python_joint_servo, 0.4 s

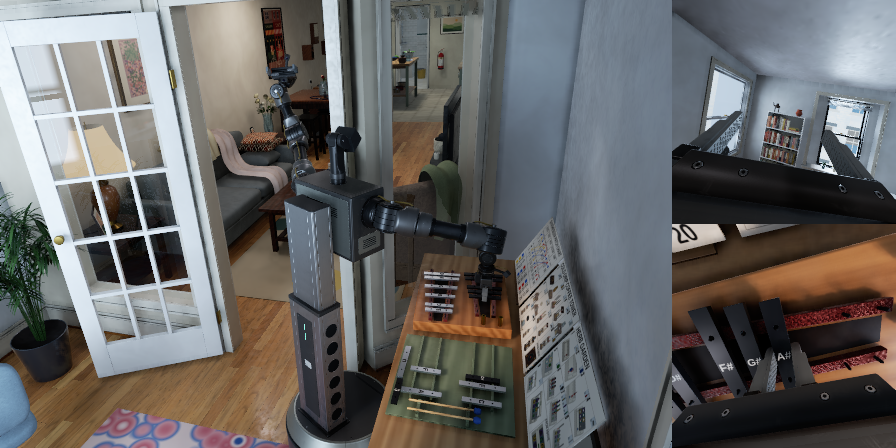R joints 72 53 -98 88 -67 -10 -2, 502 -424 68, 0 0 -100, -81 -58 0, 21. L joints 125 50 -4 55 -60 80 139, 175 491 1027, -63 -71 33, -75 66 -3, 110. Torso joints 806. Base. Camera -1086 -1409 1241, 57 71 -40, 76 -64 -6
right.servo_j([1.256, 0.925, -1.704, 1.539, -1.163, -0.182, -0.034])
right.gripper.move(0.021)
left.servo_j([2.175, 0.880, -0.066, 0.963, -1.042, 1.400, 2.430])
left.gripper.move(0.110)
torso.move(0.806)
base.move(0.000, 0.000, 0.000)

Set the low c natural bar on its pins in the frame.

right.servo_j([1.271, 0.931, -1.699, 1.554, -1.183, -0.177, -0.023])
right.gripper.move(0.036)
left.servo_j([2.176, 0.880, -0.065, 0.963, -1.042, 1.400, 2.430])
